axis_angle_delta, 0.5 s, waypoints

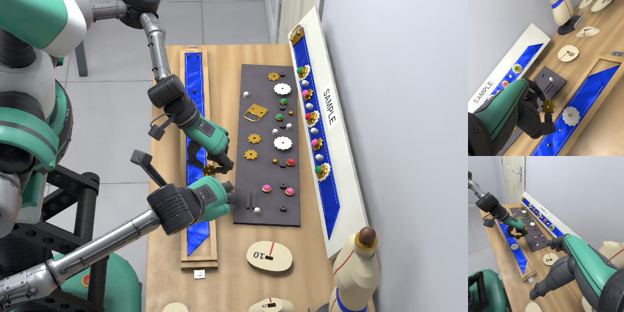R 391 -242 278, -21 37 -91, 80 60 6, 96, tips 15 -12 123, 21 106 124, 4 106 125, -13 107 122, -28 104 102. L 430 32 83, 1 0 -100, -92 38 0, 16, tips 17 -25 107, 17 -67 108, 6 -45 64, -10 -43 57, -22 -41 52. Base. Camera 394 -1116 1305, 6 70 -71, 100 -6 2

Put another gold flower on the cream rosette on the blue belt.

right position: 0.0 0.0 0.0; thumb: 0.0 0.0 0.0
left position: -2.8 -1.3 -1.8; rotation: 0.06 0.20 0.98 0.4; gripper: 0.1; thumb: 0.1 -1.0 -0.3; index: 0.2 1.1 -0.4; ring: 0.0 0.0 -0.1; little: 0.0 0.0 0.0
base: 0.0 0.0 0.0
